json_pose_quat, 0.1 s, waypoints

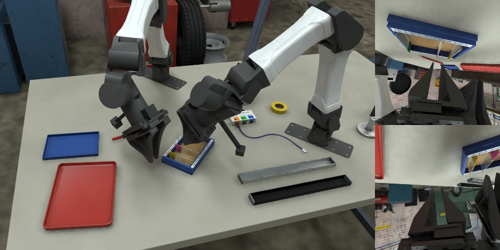R 486 -17 82, 7 69 -72, -100 7 -3, 17. L 363 12 63, 6 -72 -69, 100 8 0, 18. Camera 960 353 664, -68 -39 -62, -54 84 5
{"right": {"position": [0.486, -0.017, 0.082], "rotation": [0.282, -0.636, 0.676, 0.242], "gripper": 0.017}, "left": {"position": [0.363, 0.012, 0.063], "rotation": [0.289, 0.625, 0.674, -0.267], "gripper": 0.018}}

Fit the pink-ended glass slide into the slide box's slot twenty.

{"right": {"position": [0.487, -0.010, 0.080], "rotation": [0.280, -0.644, 0.668, 0.247]}, "left": {"gripper": 0.017}}
